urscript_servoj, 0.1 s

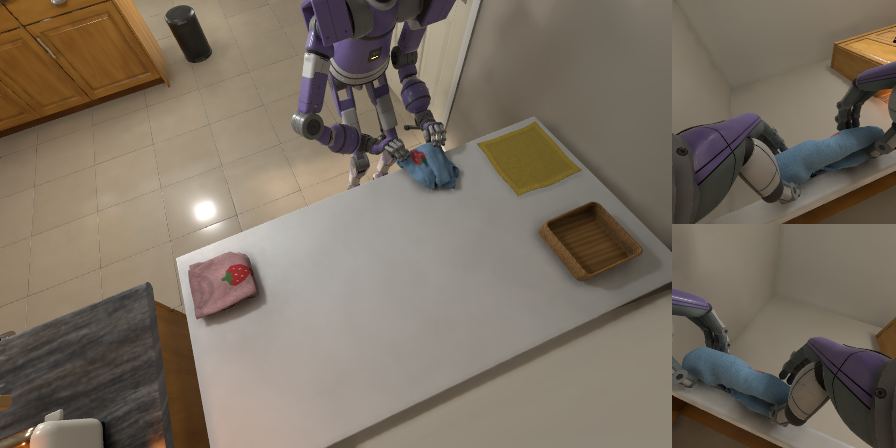R joints 60 36 -109 93 -94 -92 135, 419 -60 826, 92 33 -19, 20 0 98, 41, tips 15 18 125, 21 74 126, 4 73 125, -12 74 122. L joints 3 -2 -6 92 161 -48 -161, 419 66 823, 92 -35 -19, -21 0 -98, 44, tips 15 -16 125, 21 -76 126, 4 -74 126, -12 -74 122. Torso joints 423. Base. Camera 1088 -532 1833, -46 11 -88, 39 92 -9
servoj([1.0448, 0.6255, -1.8966, 1.6229, -1.6442, -1.6101, 2.3527]) # right
rq_move(146) # right
set_thumb([0.015, 0.018, 0.125]) # right
set_index([0.021, 0.074, 0.126]) # right
set_middle([0.004, 0.073, 0.125]) # right
set_ring([-0.012, 0.074, 0.122]) # right
servoj([0.0522, -0.0366, -0.1012, 1.6101, 2.8082, -0.8430, -2.8018]) # left
rq_move(138) # left
set_thumb([0.015, -0.016, 0.125]) # left
set_index([0.021, -0.076, 0.126]) # left
set_middle([0.004, -0.074, 0.126]) # left
set_ring([-0.012, -0.074, 0.122]) # left
set_torso([0.423])
set_base([0.000, 0.000, 0.0000])

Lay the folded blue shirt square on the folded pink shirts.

servoj([1.0418, 0.6217, -1.8959, 1.6135, -1.6451, -1.6114, 2.3572]) # right
rq_move(168) # right
set_thumb([0.015, 0.023, 0.125]) # right
set_index([0.021, 0.069, 0.126]) # right
set_middle([0.004, 0.068, 0.125]) # right
set_ring([-0.012, 0.069, 0.122]) # right
servoj([0.0510, -0.0381, -0.1010, 1.6068, 2.8075, -0.8472, -2.8031]) # left
rq_move(161) # left
set_thumb([0.015, -0.021, 0.125]) # left
set_index([0.021, -0.070, 0.126]) # left
set_middle([0.004, -0.069, 0.126]) # left
set_ring([-0.012, -0.069, 0.122]) # left
set_base([0.000, 0.000, 0.0001])
